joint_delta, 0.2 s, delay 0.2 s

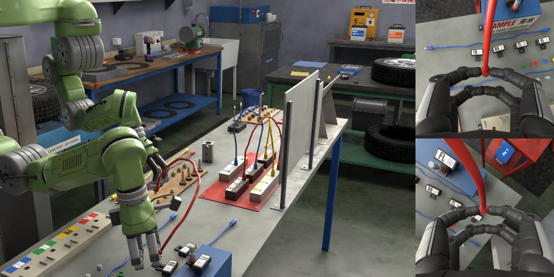R joints 2 3 65 48 58 -138 107, 586 -193 174, 14 9 -99, 57 -82 0, 9, tips 19 -13 131, 18 12 131, -18 6 129, -18 -4 130. L joints -22 -65 88 92 31 -108 134, 412 85 177, 43 -9 -90, -20 -98 1, 9, tips 18 14 131, 18 -11 131, -18 -5 129, -18 5 130. Torso joints 799. Base. Camera 1041 -821 720, -43 84 -34, 89 46 1

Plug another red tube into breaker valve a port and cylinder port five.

R497499501500499500503491t500519487i499470474m500474478r500526477 L506498498504503502495491t500490494i502515491m500512492r500487491 B497535500
